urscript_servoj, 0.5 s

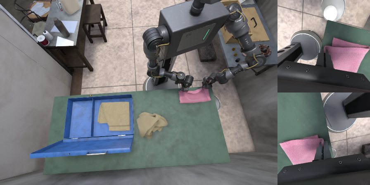R joints 0 0 -56 90 10 -89 -27, 266 15 26, -1 0 -100, -96 29 1, 3. L joints 58 29 -124 100 -44 -35 48, 316 225 24, 0 0 -100, 96 -29 0, 3. Torso joints 942. Base. Camera 594 -524 1333, -32 9 -94, 35 94 -3
servoj([-0.0080, -0.0017, -0.9811, 1.5623, 0.1793, -1.5621, -0.4718]) # right
rq_move(249) # right
servoj([1.0158, 0.4995, -2.1623, 1.7452, -0.7639, -0.6089, 0.8391]) # left
rq_move(249) # left
set_torso([0.942])
set_base([0.000, 0.000, 0.0000])

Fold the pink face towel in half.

servoj([0.0737, 0.0406, -1.1282, 1.6520, 0.4789, -1.6519, -0.6372]) # right
rq_move(255) # right
servoj([1.0881, 0.5302, -2.1584, 1.8388, -0.7923, -0.6413, 0.9035]) # left
rq_move(253) # left
set_base([0.000, 0.000, -0.0002])
